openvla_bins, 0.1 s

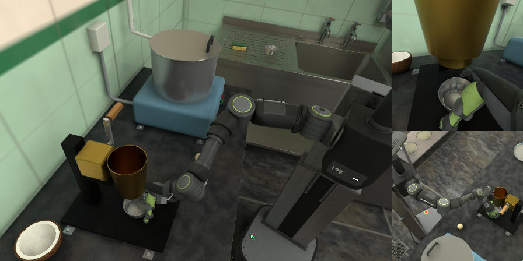R -192 242 799, -57 79 25, -59 -60 54, 83, tips 16 -11 108, 25 110 104, 6 111 109, -11 111 105, -31 105 85. Camera 781, 9 -72 -69

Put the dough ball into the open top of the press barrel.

133 123 128 128 128 128 255 128 128 128 128 128 128 128 128 128 128 128 128 128 128 128
